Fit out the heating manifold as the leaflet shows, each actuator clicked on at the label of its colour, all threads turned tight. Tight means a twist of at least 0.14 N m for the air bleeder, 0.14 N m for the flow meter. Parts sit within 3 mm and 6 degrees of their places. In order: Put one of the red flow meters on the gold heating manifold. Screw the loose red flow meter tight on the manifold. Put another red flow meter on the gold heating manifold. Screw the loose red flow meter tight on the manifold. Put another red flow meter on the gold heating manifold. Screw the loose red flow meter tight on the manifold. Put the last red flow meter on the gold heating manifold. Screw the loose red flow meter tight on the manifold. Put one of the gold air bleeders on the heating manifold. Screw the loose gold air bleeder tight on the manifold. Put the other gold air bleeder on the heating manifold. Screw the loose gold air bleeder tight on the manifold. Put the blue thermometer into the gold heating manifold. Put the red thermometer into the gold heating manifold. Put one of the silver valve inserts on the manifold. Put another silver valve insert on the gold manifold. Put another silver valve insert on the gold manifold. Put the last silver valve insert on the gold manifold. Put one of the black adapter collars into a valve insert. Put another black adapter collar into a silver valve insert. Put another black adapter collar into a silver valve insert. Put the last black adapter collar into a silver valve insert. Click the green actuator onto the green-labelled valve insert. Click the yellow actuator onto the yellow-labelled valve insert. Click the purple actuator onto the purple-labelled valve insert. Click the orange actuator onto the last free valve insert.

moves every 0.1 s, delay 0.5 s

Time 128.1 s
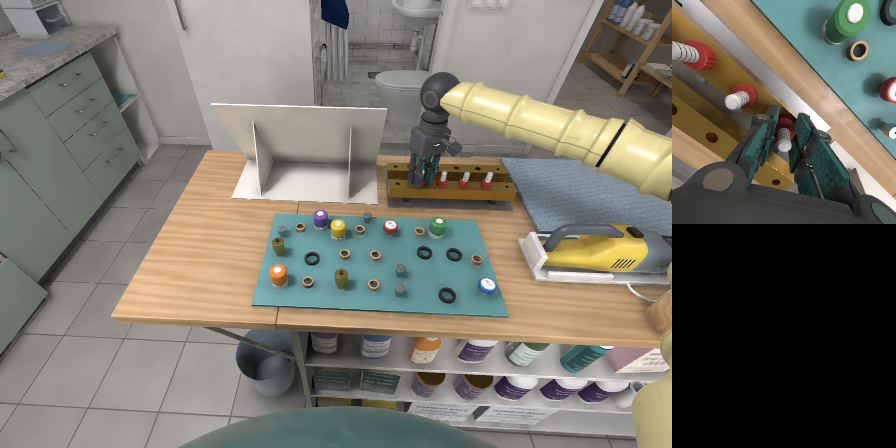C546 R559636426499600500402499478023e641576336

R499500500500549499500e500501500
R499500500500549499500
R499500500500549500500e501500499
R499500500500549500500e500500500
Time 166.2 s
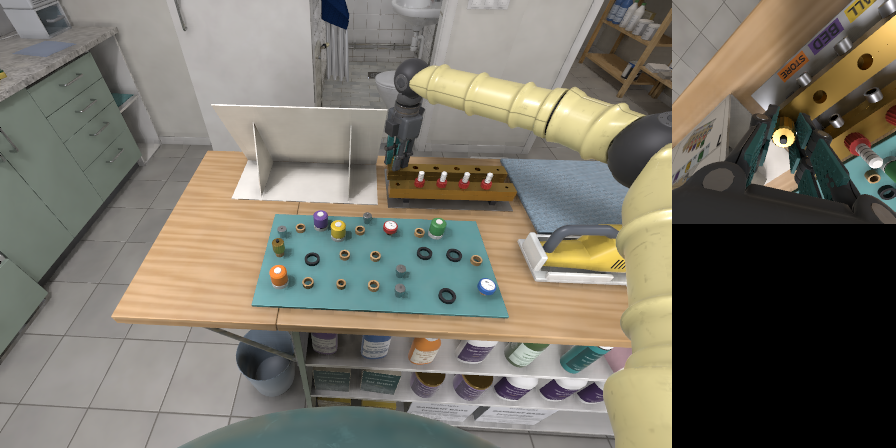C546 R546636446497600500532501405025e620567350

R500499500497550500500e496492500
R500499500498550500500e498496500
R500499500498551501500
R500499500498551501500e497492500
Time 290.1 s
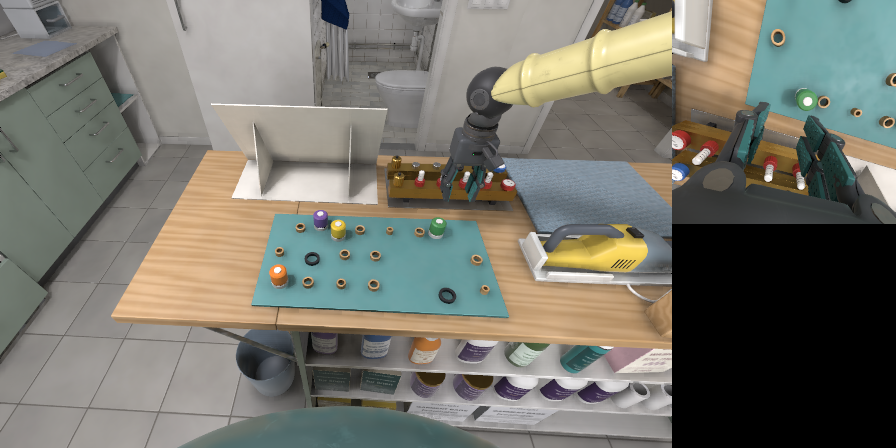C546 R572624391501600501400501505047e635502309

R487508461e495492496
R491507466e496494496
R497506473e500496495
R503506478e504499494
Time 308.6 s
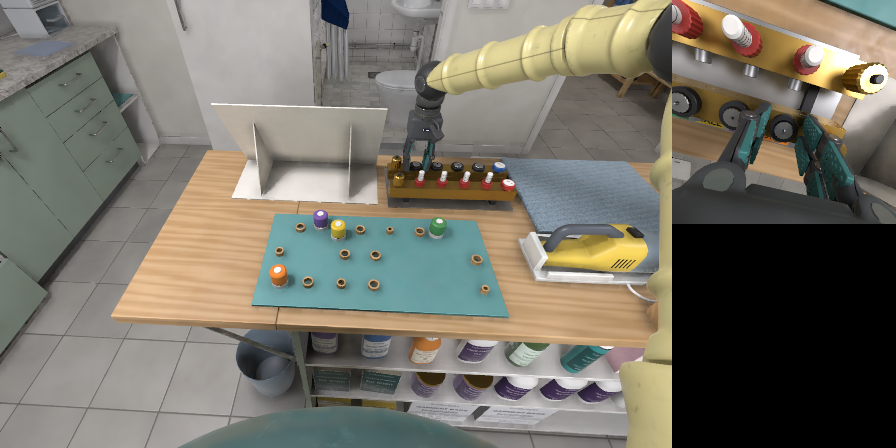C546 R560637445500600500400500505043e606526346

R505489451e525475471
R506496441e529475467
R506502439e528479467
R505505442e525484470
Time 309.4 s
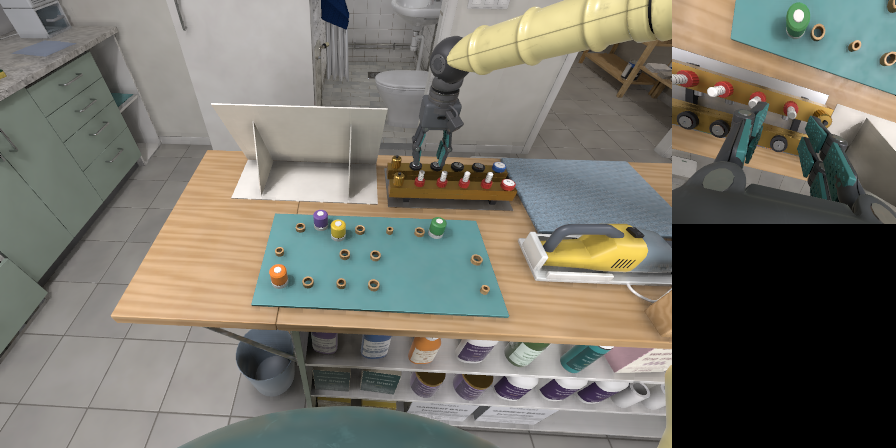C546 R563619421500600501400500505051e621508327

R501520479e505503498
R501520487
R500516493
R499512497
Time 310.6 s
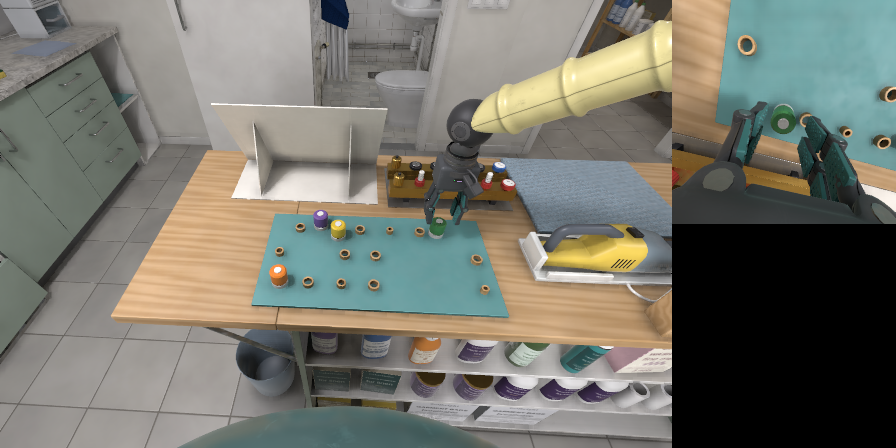C546 R566634390500600500400500505051e629505318

R500514500
R500511500
R500508500
R500506499500500500460
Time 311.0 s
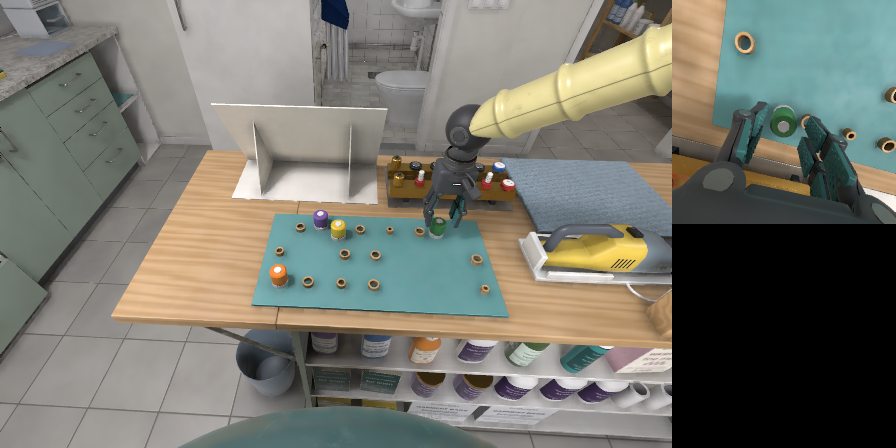C546 R566639390500600500400500505051e629507320

R499503499500500500460
R499501500500500500460
R499500500500500500490
R500500500500500500490
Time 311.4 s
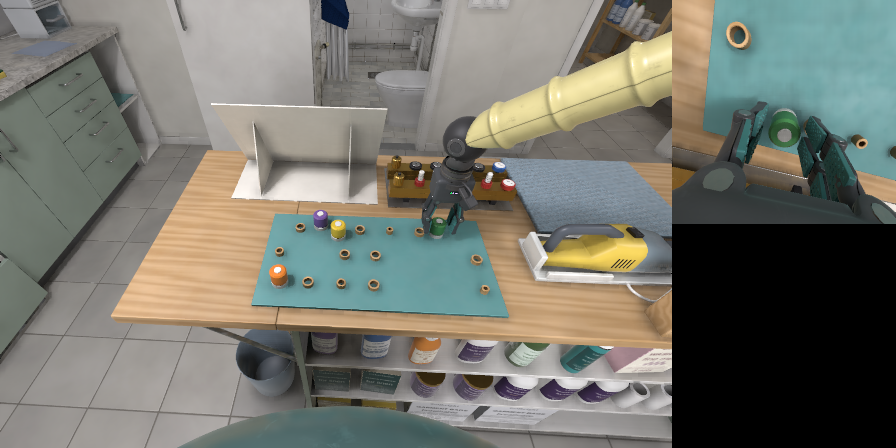C546 R566644391500600500400500505051e628509322

R500500500500500500490
hold
hold
hold
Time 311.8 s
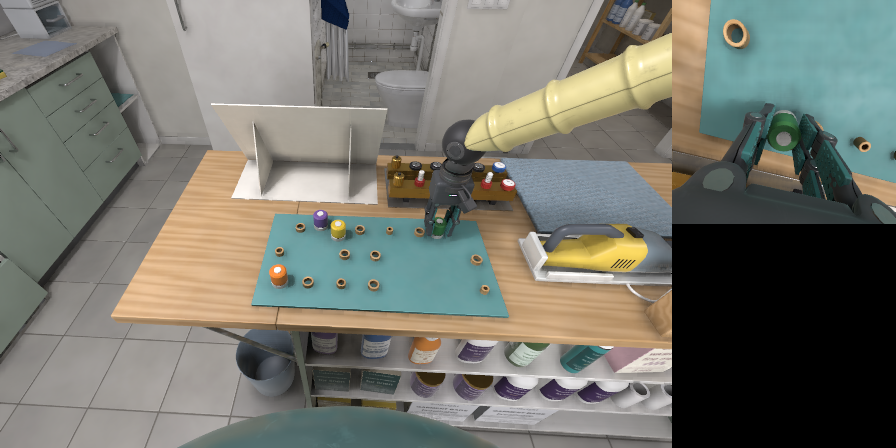C546 R566645391500600500400500505034e628509323

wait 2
R499490500
R500478500e505492490
R502467503e508490485
R505462508e509490484
R512463517e509494487
R519466527e508498491
R526472536e506505498
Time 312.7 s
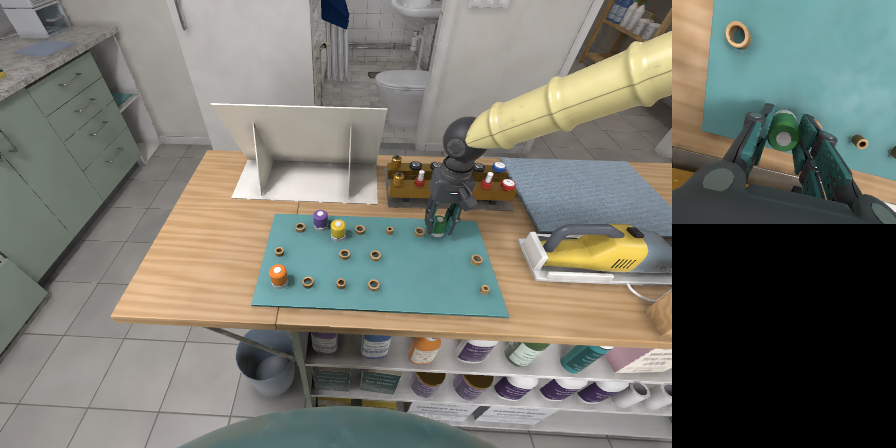C546 R566641390500600500400500505034e629508321

R531477543e504509503
R534483546e501511509
R533488546501500499500e498513513
R531490543e497513514
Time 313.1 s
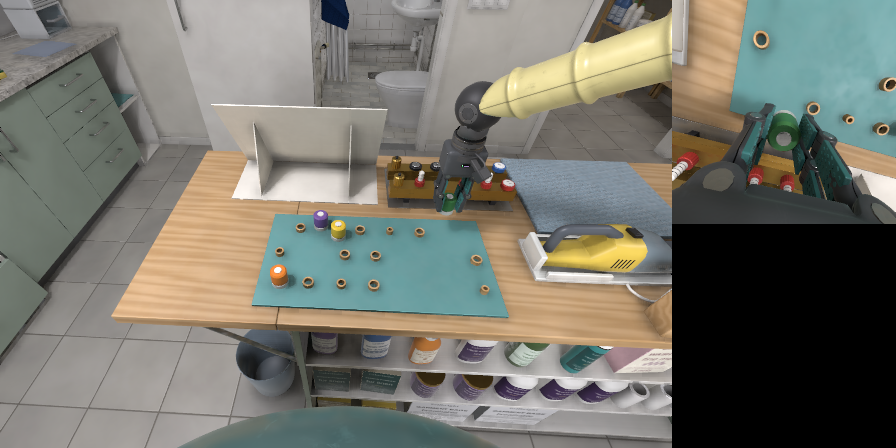C546 R571625398500600500400500505034e633505315

R529493540e495514515
R526494536e494513515
R523497533e493513515
R520500528e493513515
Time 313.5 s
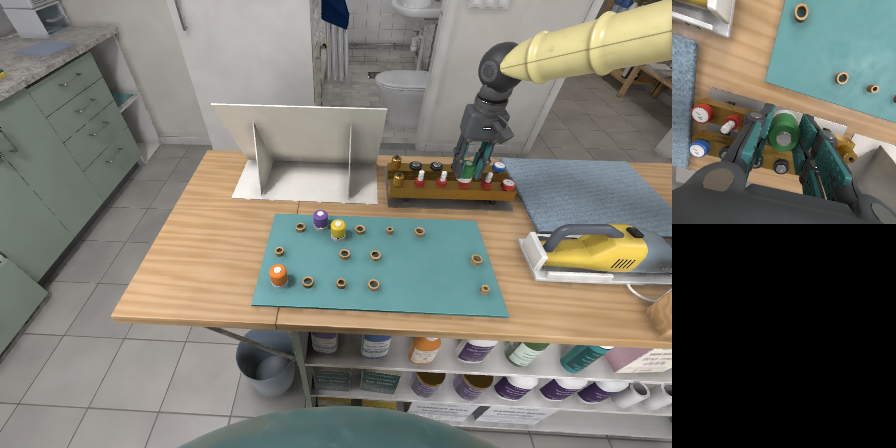C546 R586616417499600499400499505034e634510318

R517504524
R513507519
R510509514
R505510508
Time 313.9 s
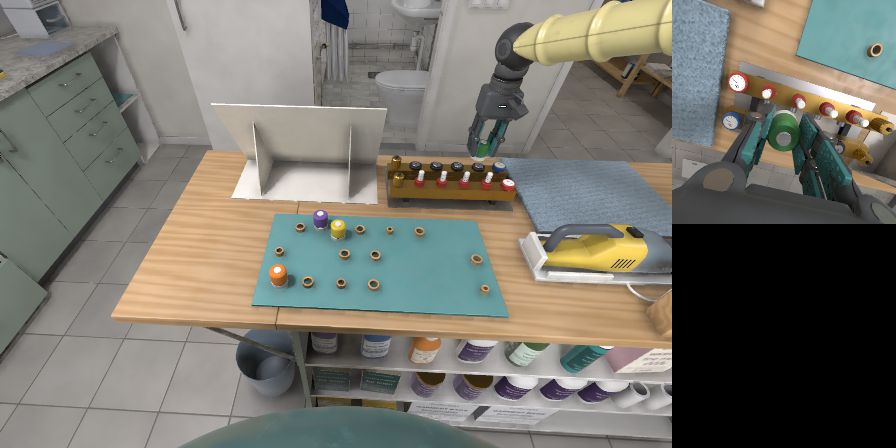C546 R598614434500600500400500505034e631516325

R502508503
R500505500
hold
hold
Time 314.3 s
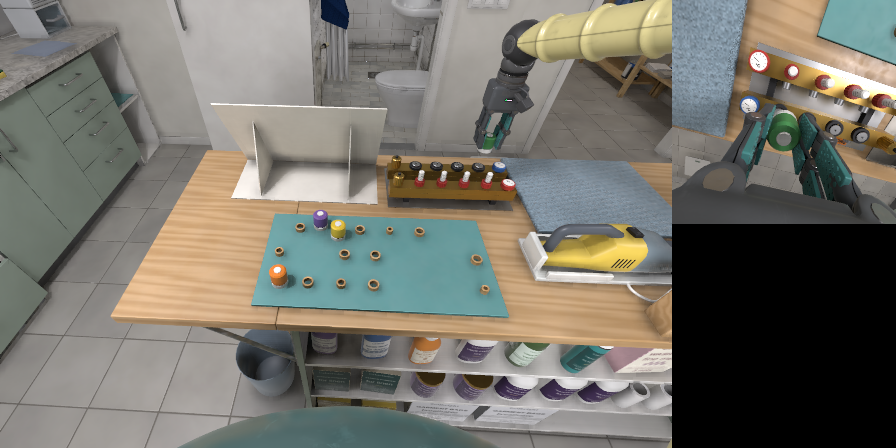C546 R605617442500600500400500505034e629522330

hold
hold
hold
R499498499
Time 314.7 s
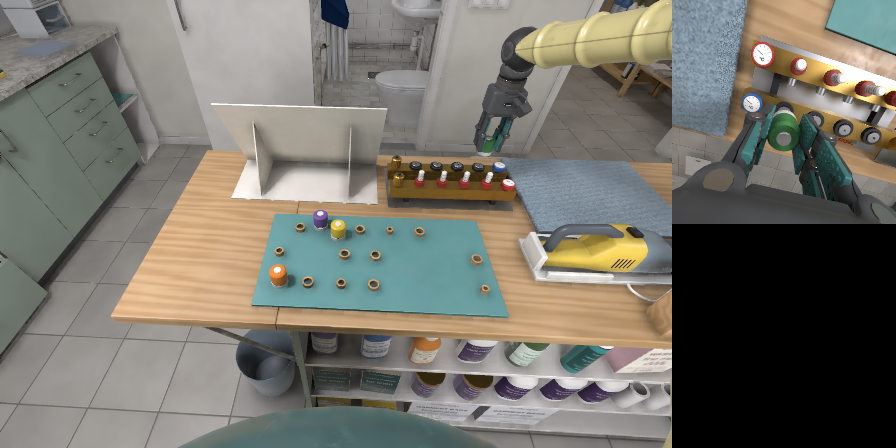C546 R605619443500600500400500505034e629523331

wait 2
R499499500
hold
R499501500
R499508500
R500515500
R500518500e502510504
R500516500
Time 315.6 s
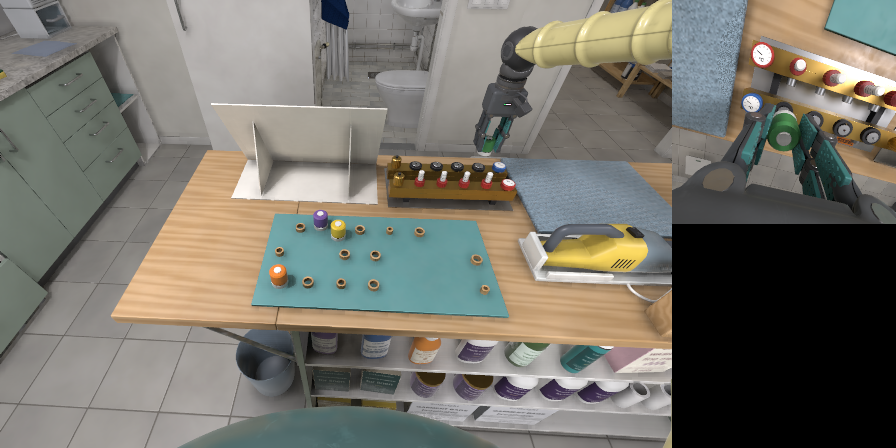C546 R605619443500600500400500505034e629523331

R500512499
R499507499
R499504499
R499504500
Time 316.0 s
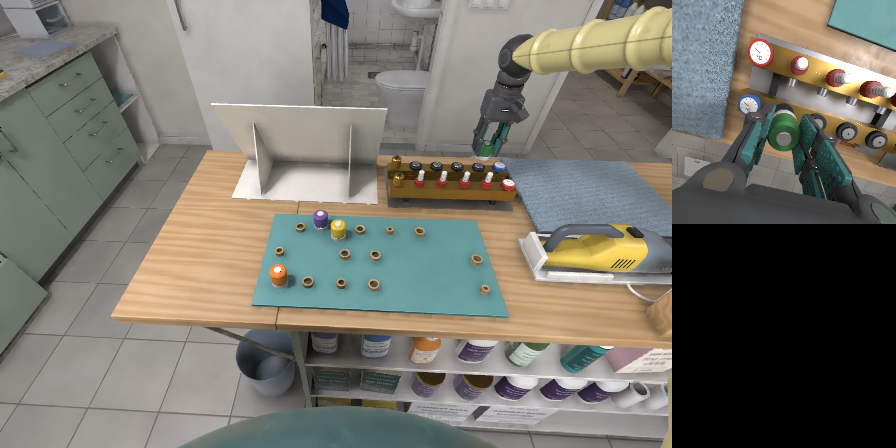C546 R605625443500600500400500505034e629525333

R499505500
R499506500
R499508500
R500510500
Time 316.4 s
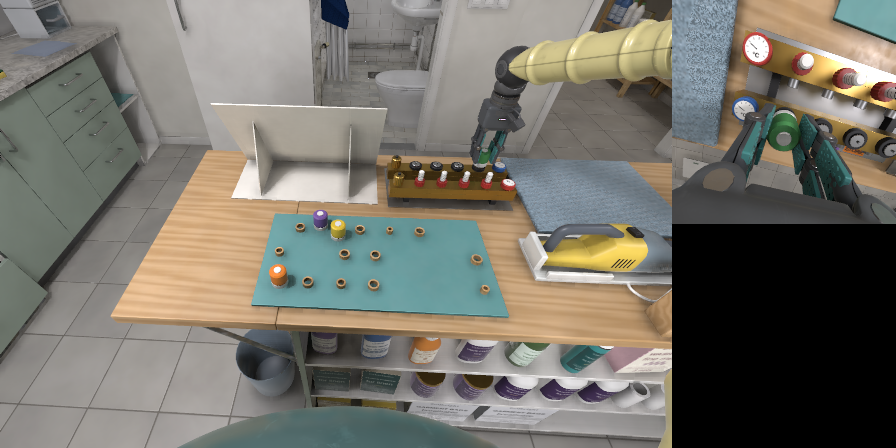C546 R605629443500600500400500505034e629527333

R500507500
R500503500
R499499500
R499496500
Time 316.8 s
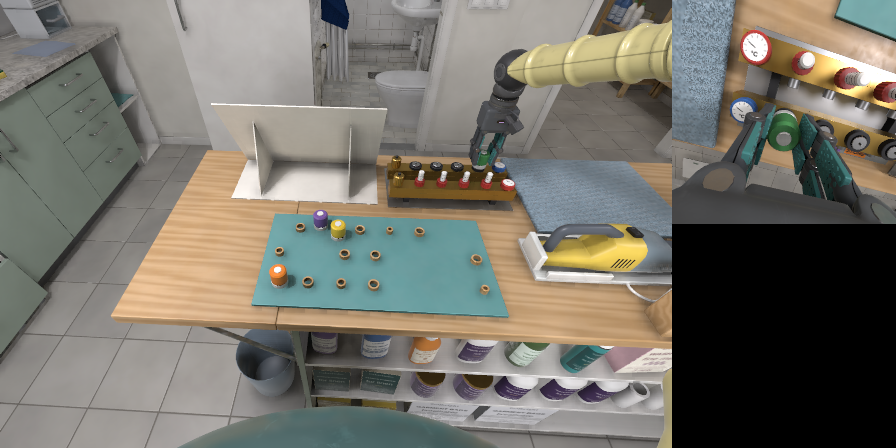C545 R605630444500600501400500505034e629528335

hold
hold
R499498500500500500510
R499499500
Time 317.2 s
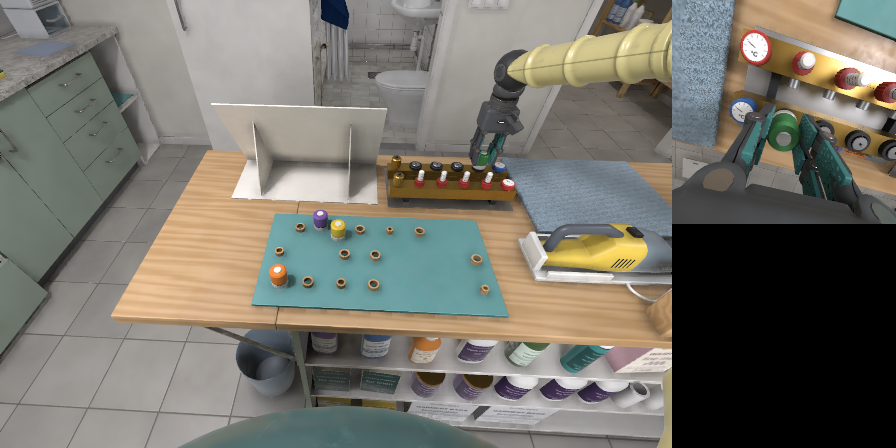C546 R605630443500600500400500505034e629528334

hold
hold
hold
hold
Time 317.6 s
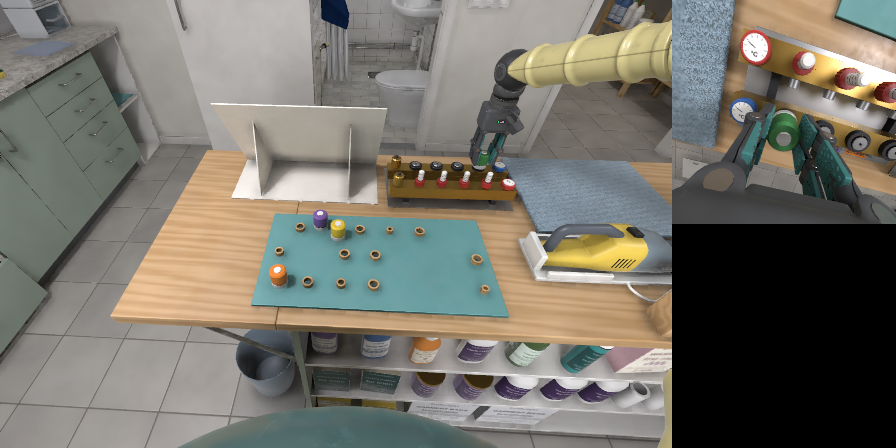C546 R605630443500600500400500505035e628527334

hold
R499488500e502497497
R499476499e502492495
R498466498500498500500e501486492
R494463496500496500507e500484491
R485468491500495500500e500483490
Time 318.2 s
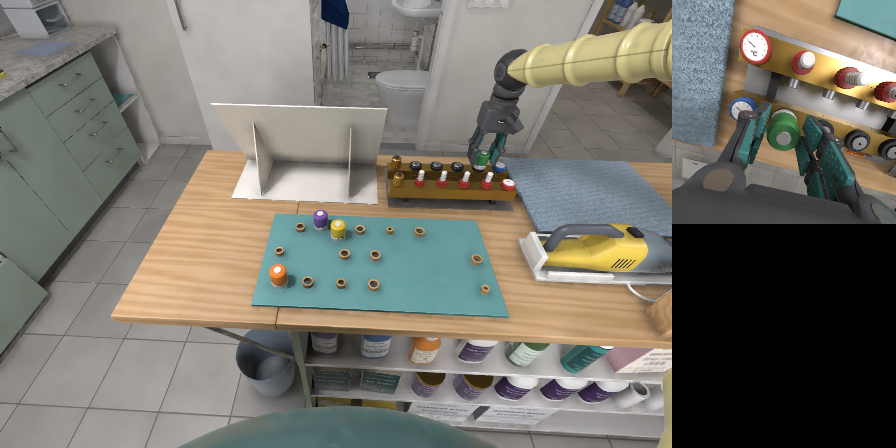C546 R605630443500600500400500505044e628527334

R474478483499494499500e500483490
R462488475499493499500
R452497468500493500500
R447505465500493501500e496485492
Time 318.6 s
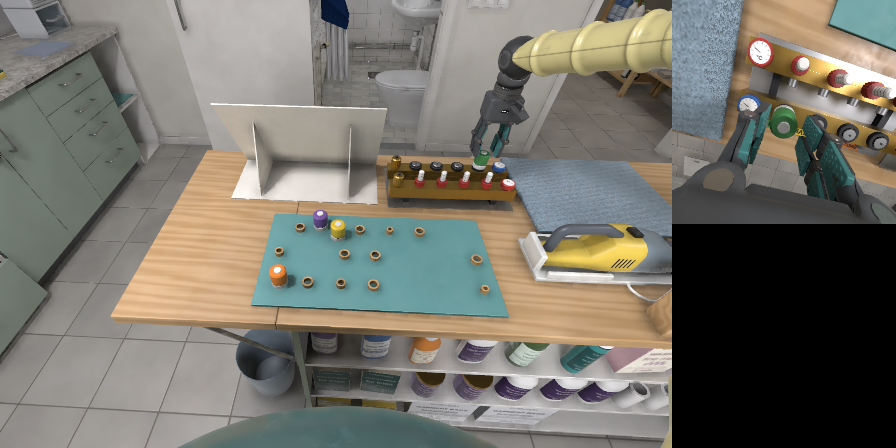C546 R605619443500600501400500503044e629522330

R446510464499493501500e494488496
R447513464499493500500e491489499
R447514464500493500500e488490501
R446515464500493501500e485491504
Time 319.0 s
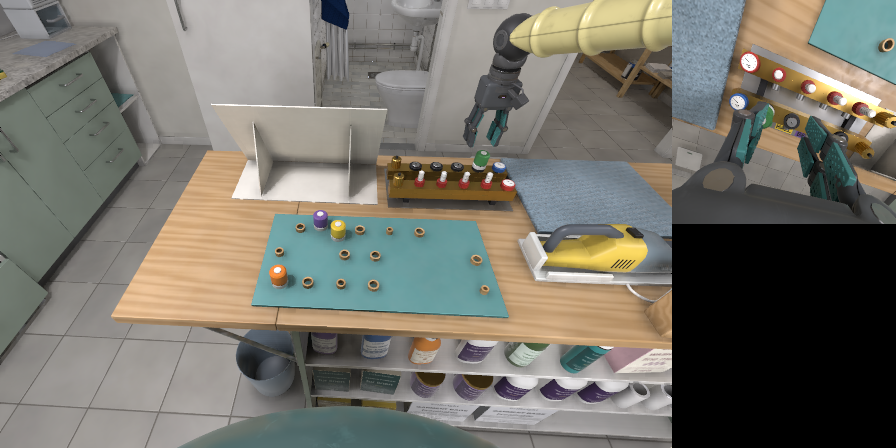C546 R592611434501600500400501493051e628514326

R445514465499493501500e482492507
R444514468499493501500e477493511
R443515471499493501500e472495514
R444514475500493501500e469497516
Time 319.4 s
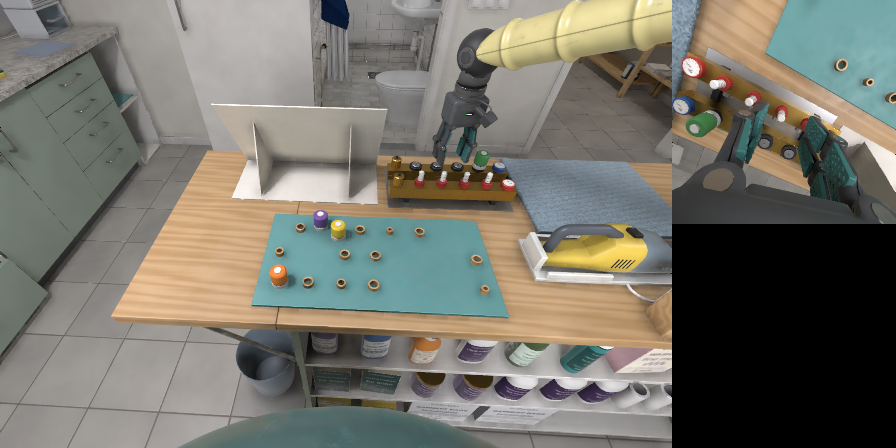C546 R568616419501600501401501483051e624508325

R445514478500493501500e468499517
R450513482500493501500e469500516
R456512485500493500500e470502515
R462510487499495500500
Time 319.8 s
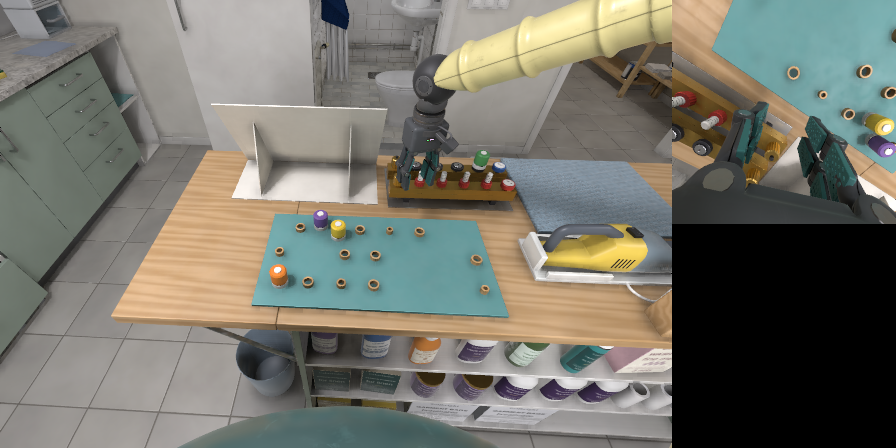C546 R544623404501600500404501472051e614504329

R467509488499496501500
R473508490500498501500
R478506491
R483505493e489502505
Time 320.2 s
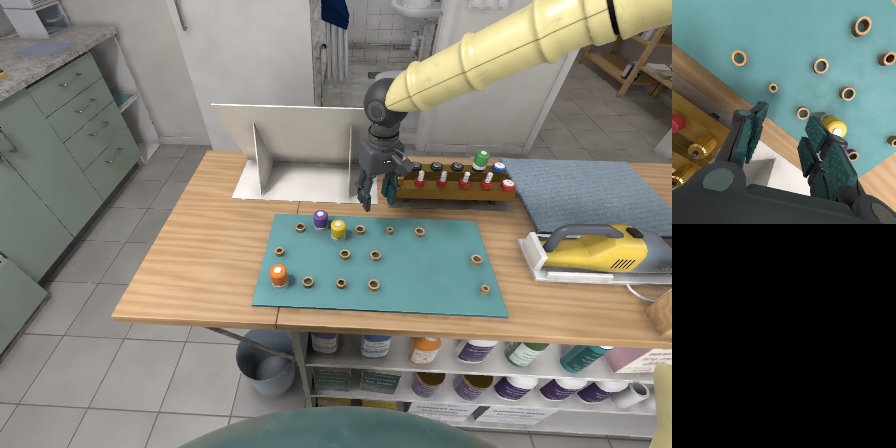C546 R521629395501600501407501462051e600504336

R489504496
R495503499
hold
hold
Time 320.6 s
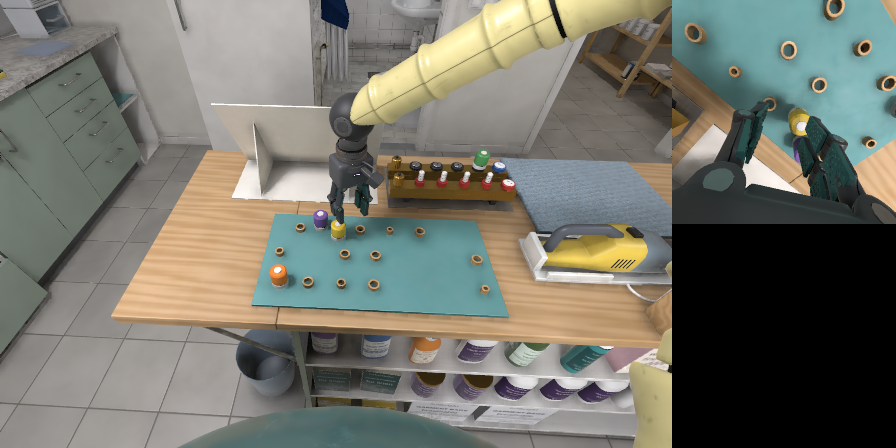C546 R508633390501600500409501458051e589503340

hold
hold
hold
hold
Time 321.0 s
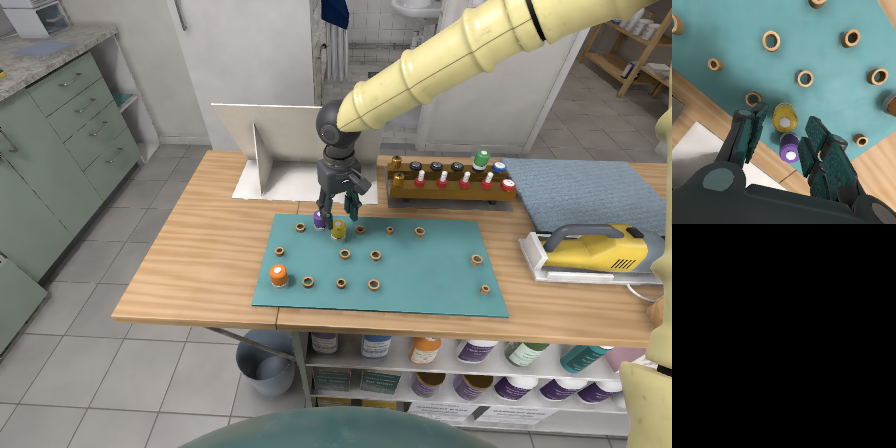C546 R504634389500600500409500458051e587504341

R500500500
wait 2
R500506499
R500512499
R499515499
R499515500
R500514500
R501512500e499507505
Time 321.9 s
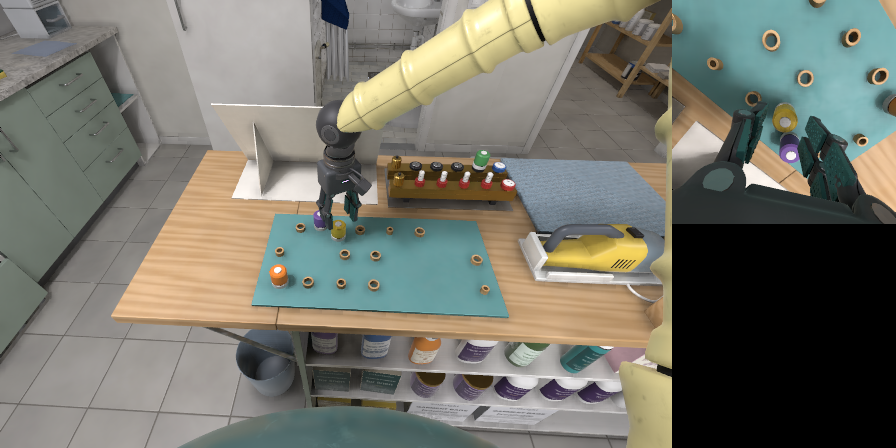C546 R504635389500600500409500458051e587505342

R500509499e500506504
R500506499500500500460
R500503500500500500460
R499501500500500500460
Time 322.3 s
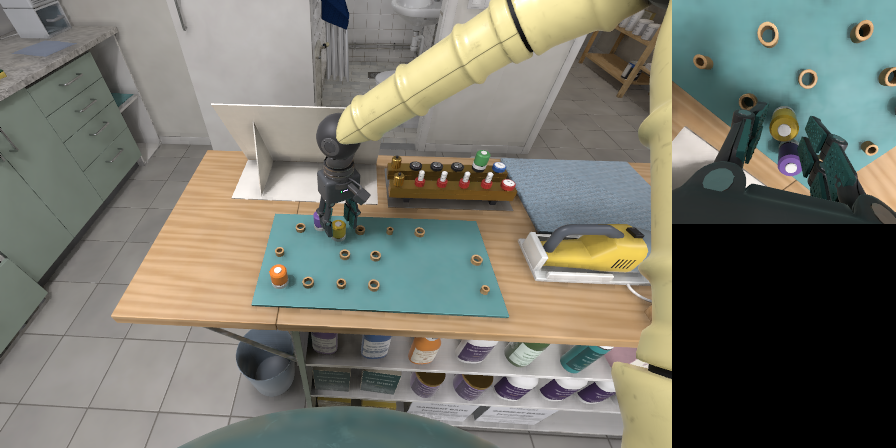C546 R504642389500600500409500458051e585507344

R499501500500500500490
R500500500500500500490
R500500500500500500490
hold
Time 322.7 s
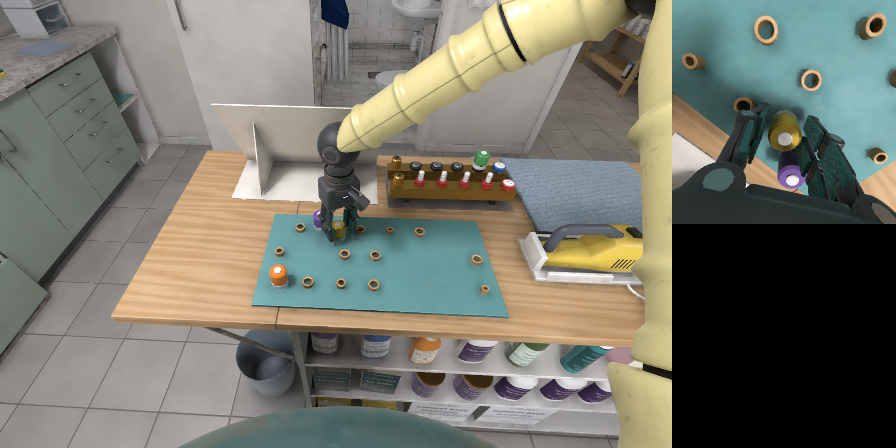C546 R504645389500600500409500458035e585509345

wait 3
R500488500
R500476500
R502465501500502500500e511485487
R506461503500504500500e515485485
R516461511500505500500e521486484
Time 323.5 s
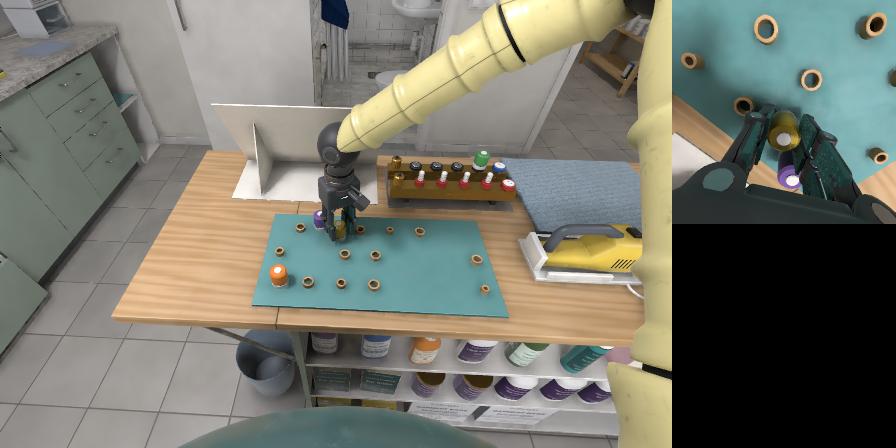C546 R504645389500600500409500458034e585509345

R528466518500507500500e525491484
R540473526500508500500e530497486
R549480532500508500500e532503489
R553486535500508500500e531506491
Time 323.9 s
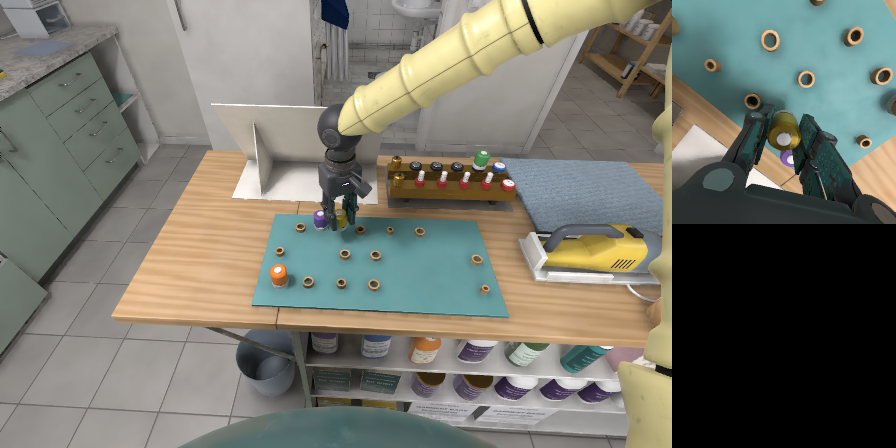C546 R505631389500600500408500461034e589503340

R554491535500508499500e527509493
R554492536500508499500e524510495
R554493535500508499500e521511496
R555494535500508499500e519511497
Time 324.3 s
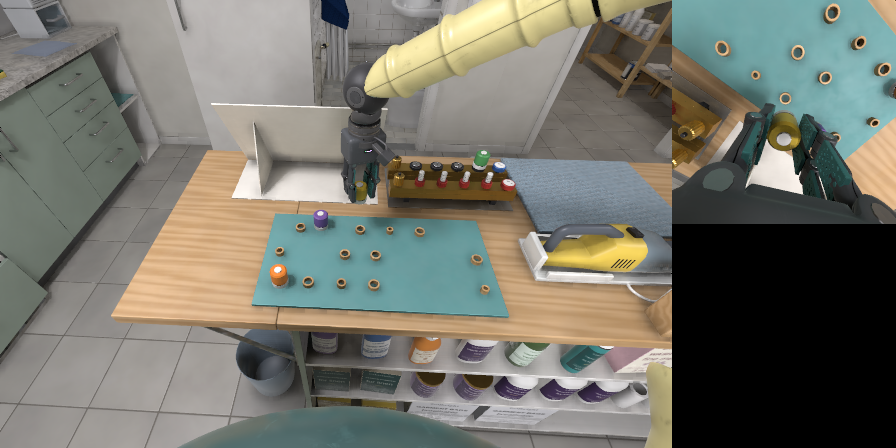C546 R522619400500600500404500471034e602501333

R554495535501508499500e516512499
R552495535501508499500e513512500
R549496532501508499500e510513502
R544497529501507499500e507512503
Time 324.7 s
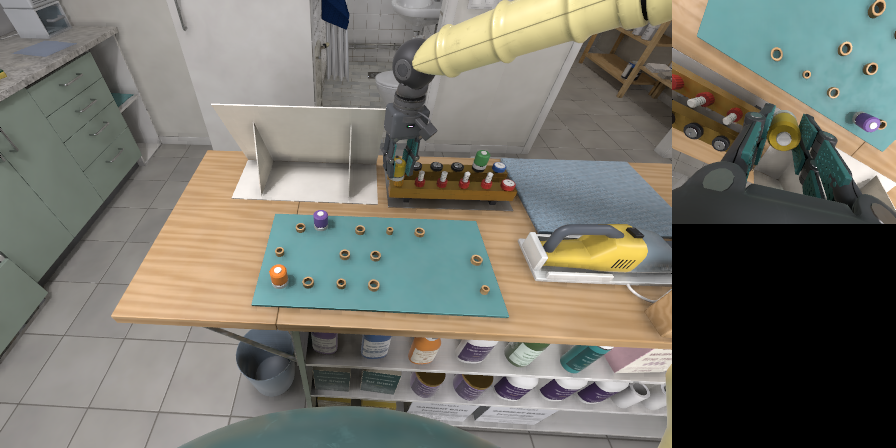C546 R546615416500600499401500483034e614506330

R539499525500507499500e504511505
R534502523500506499500e503512506
R529505520501505499500
R523508515
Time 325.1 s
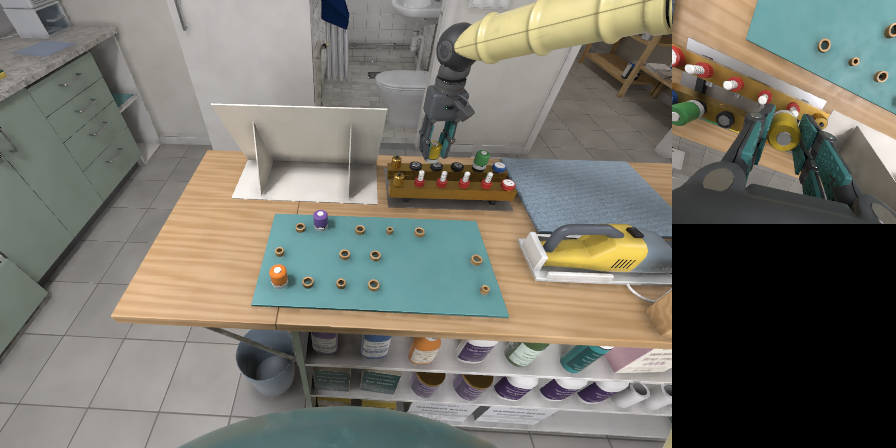C546 R569613431500600500400500495034e620512330

R516510511
R509511507
R503509503
R500505500500500500500
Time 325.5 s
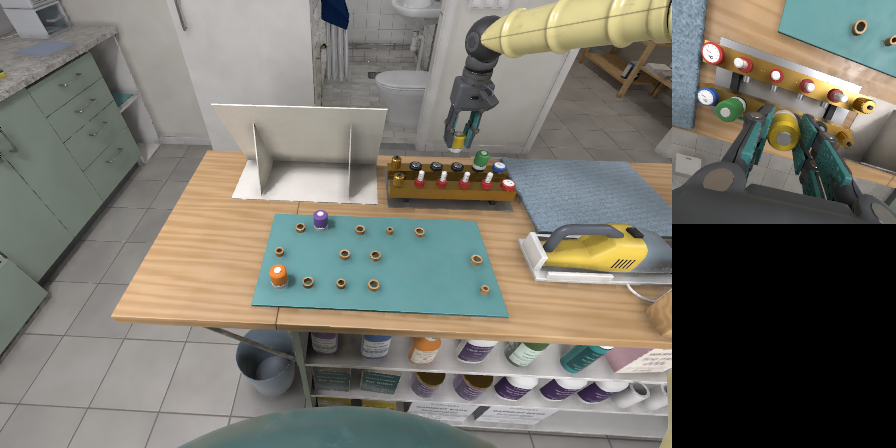C546 R585614441500600500400500505034e622517333

hold
hold
hold
hold
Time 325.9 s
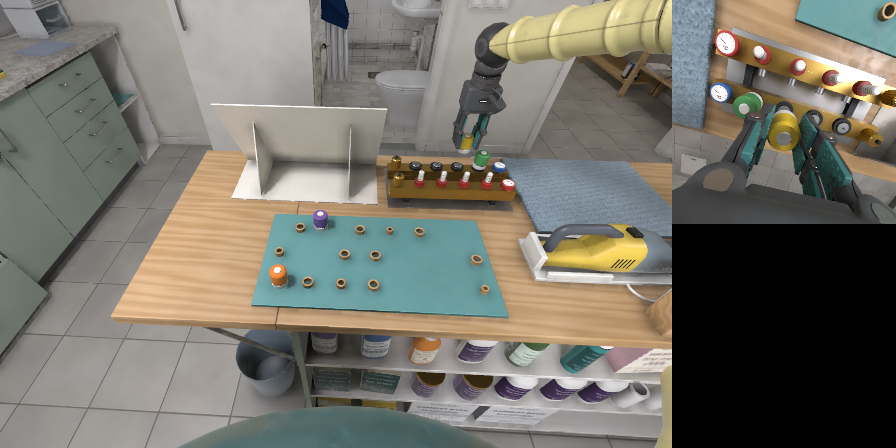C546 R590618444500600500400500505034e622521335

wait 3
R498508499
R498516499
R499520500
R500517500e502510504
R500512499
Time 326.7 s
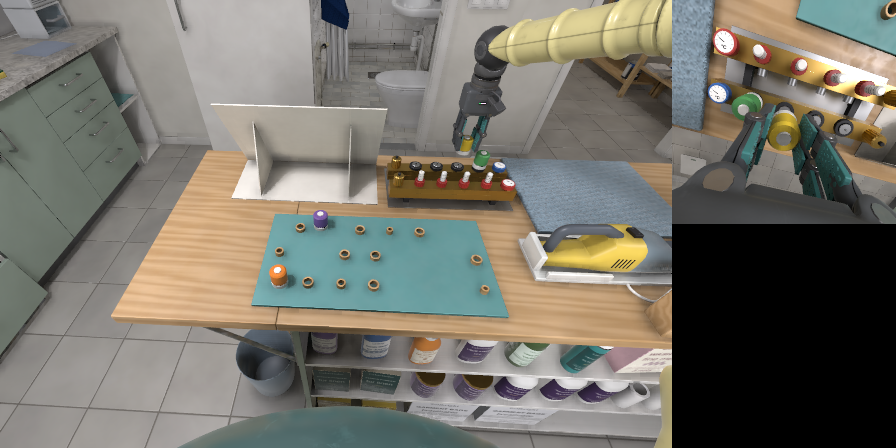C546 R590619444500600500400500505034e622521335

R500507499
R499504500
R499504500
R499505500
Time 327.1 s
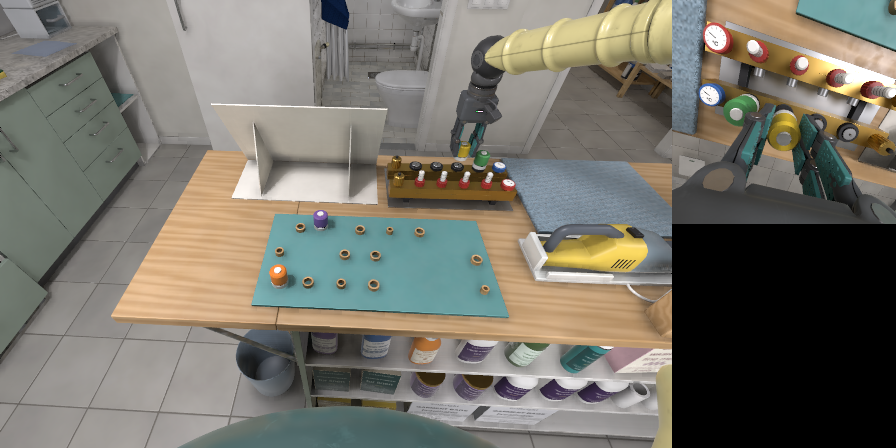C546 R590626444500600500400500505034e622525337

R499507500
R499508499
R499510500
R500507500
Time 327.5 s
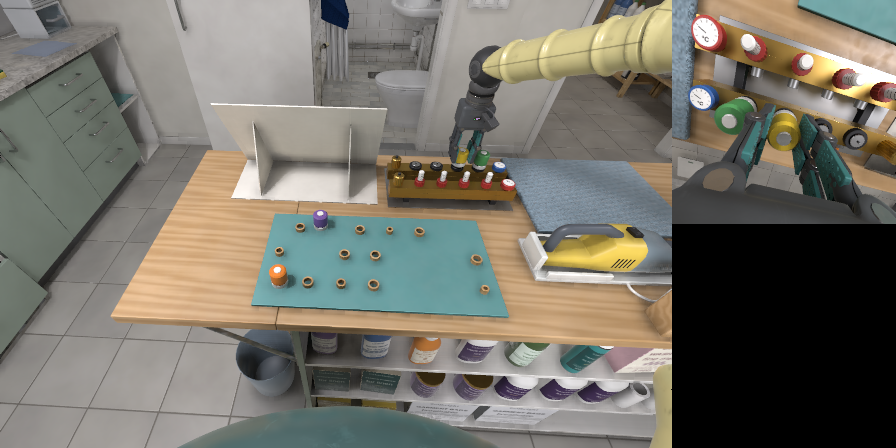C546 R590629444500600500400500505034e622526337

R499502500
R499499500
R499496500
hold
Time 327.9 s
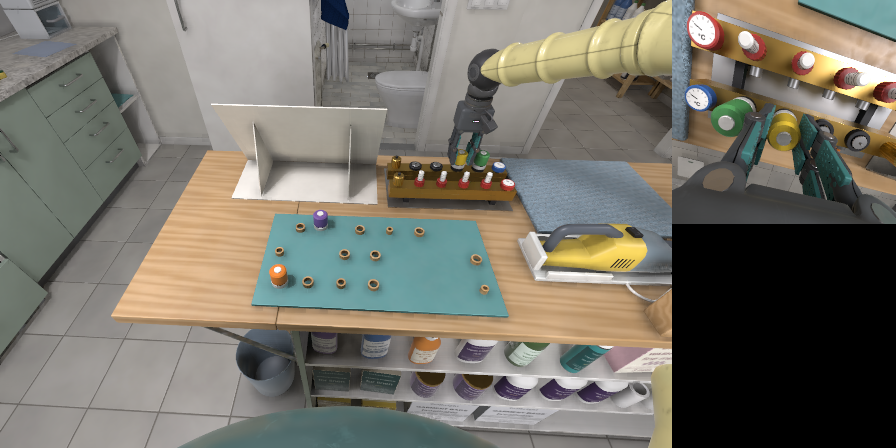C545 R590630445501600501400500505034e622526338

hold
R499498500500500500510
R498499500
hold
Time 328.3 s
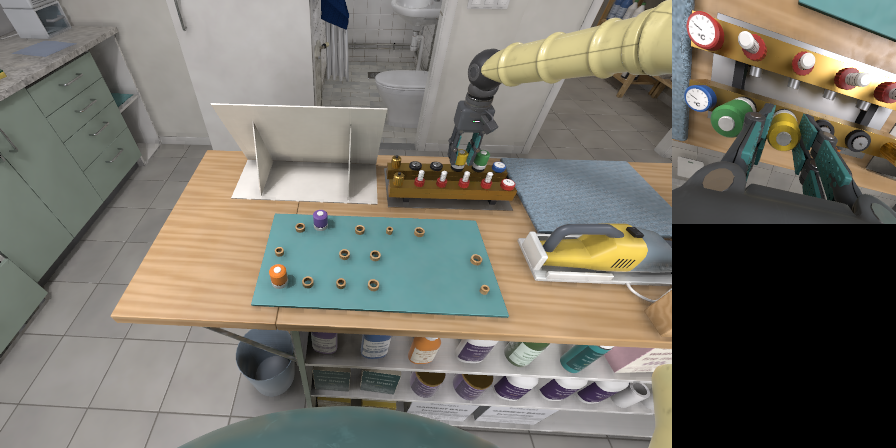C546 R590630444500600500400500505034e622526337

hold
hold
hold
R500500499
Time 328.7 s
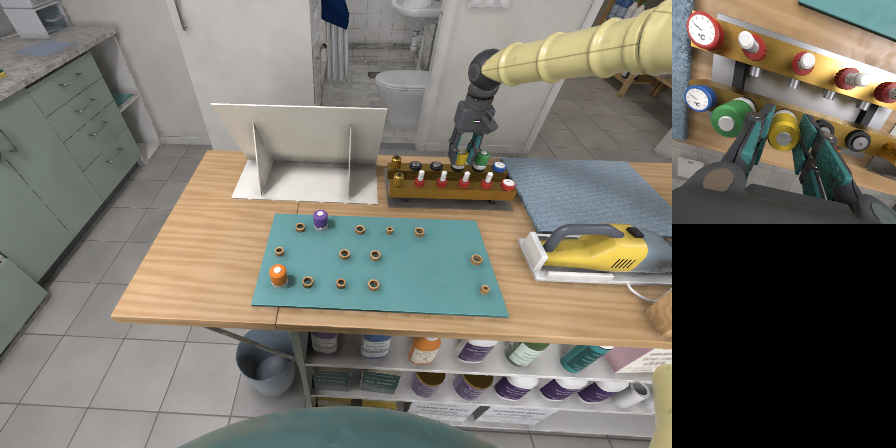C546 R590630444500600500400500505044e622526338

hold
hold
hold
R499488500
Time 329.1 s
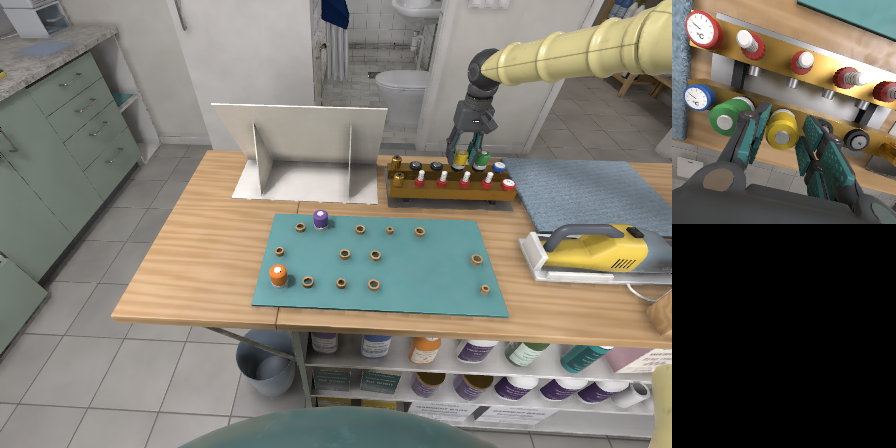C546 R590630444500600500400500505044e622526338

R499476500e502492495
R498467499e502488492
R495465496500500500507e501485491
R487469491
R478477485
R465487476
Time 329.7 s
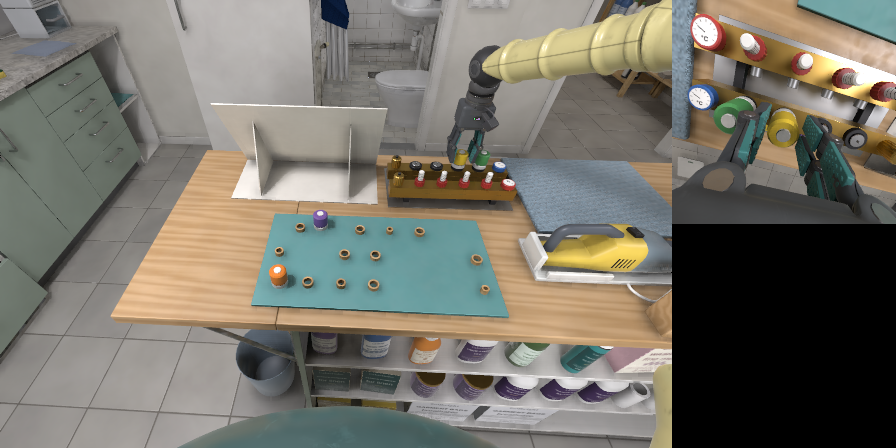C546 R590625444500600500400500505044e622524336

R455495469e494481492
R451503466e493484494
R450509465e489486497
R449514464e486487499
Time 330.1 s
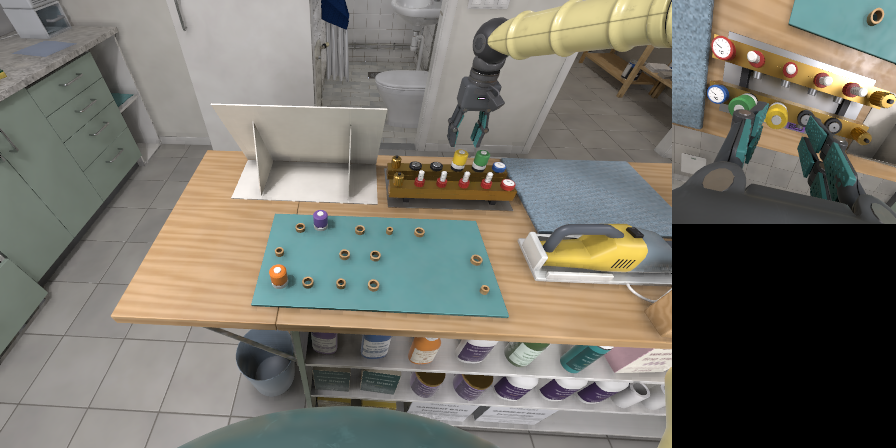C546 R585612440500600501400500505051e622516332

R448515465e483488502
R447515466e478489505
R445515469e473491508
R444515475e469494512
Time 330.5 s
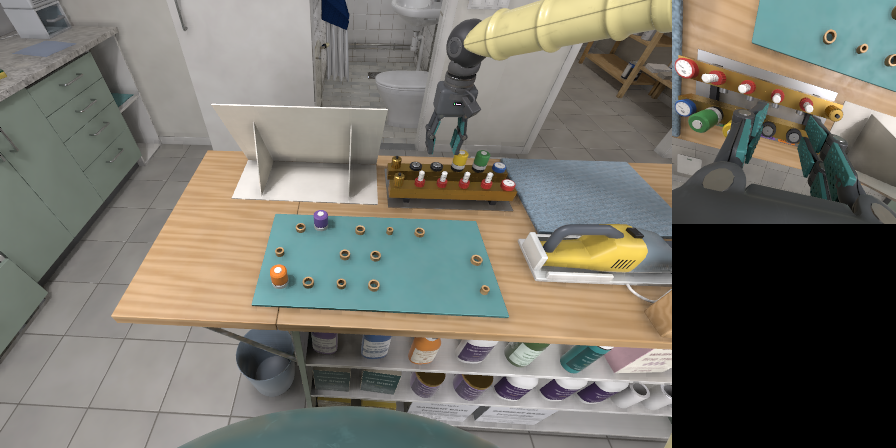C546 R564613426501600501400501505051e618508329

R443515480500499501500e464497515
R444515484e462499515
R448513486e463501514
R453512488e466502513
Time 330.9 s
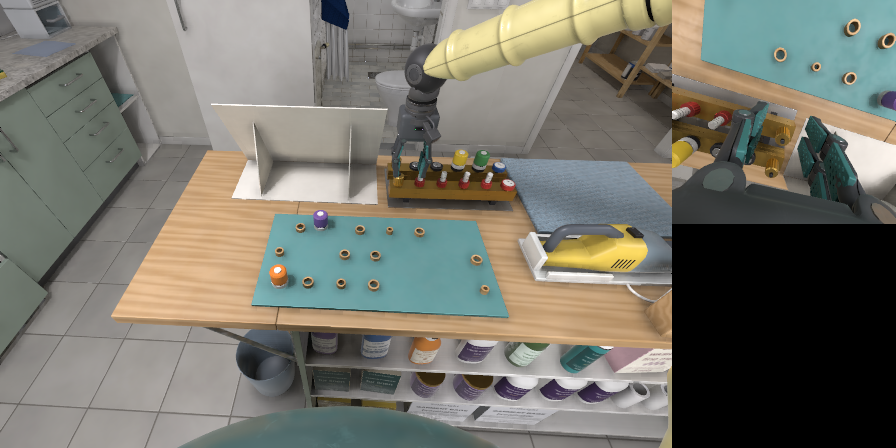C546 R541620411501600501400501505051e608503331

R457511489e468503512
R462510490e471503510
R469509492e475503507
R474507493e480503506
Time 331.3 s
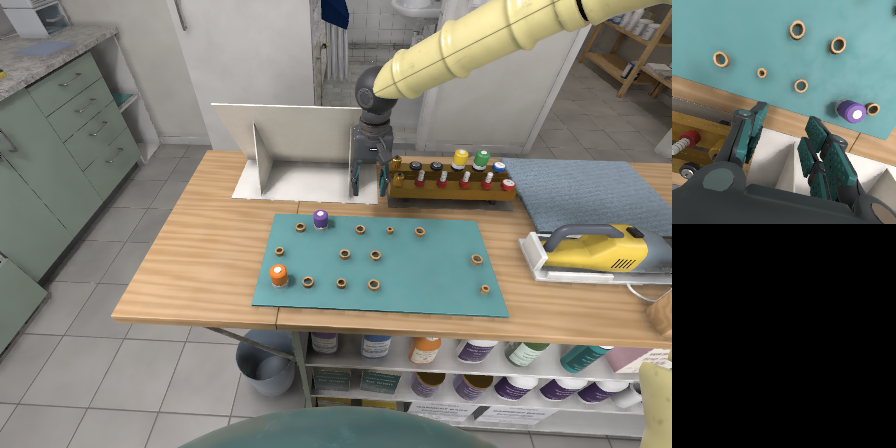C546 R517627404501600501400501504051e592501338

R479506494
R485506496
R490505497
R495502498
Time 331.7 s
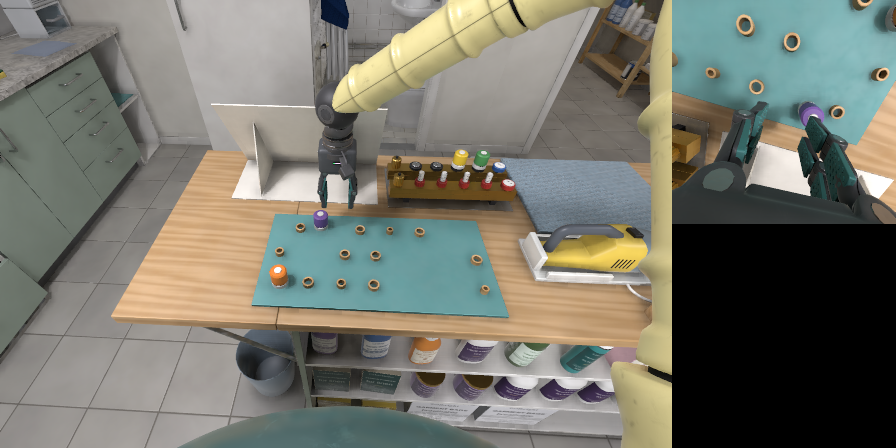C546 R500632399501600500400501504051e578502342

hold
R500500500
hold
hold
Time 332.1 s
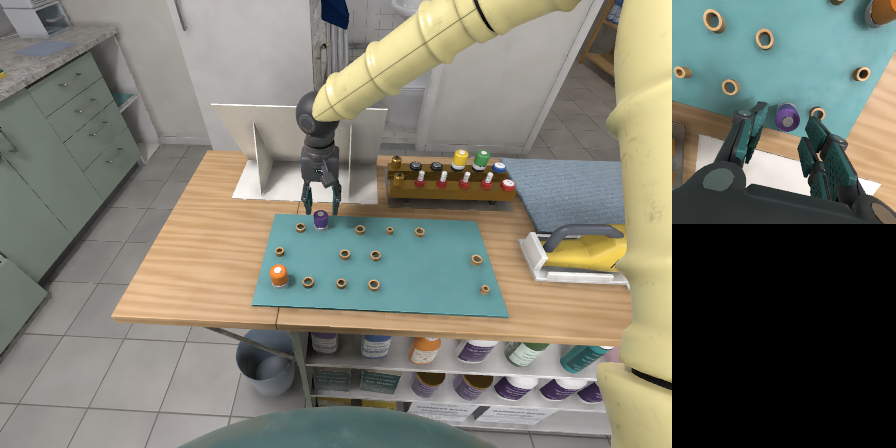C546 R493634398500600500400500504051e572503344

hold
hold
R501500500
hold
hold
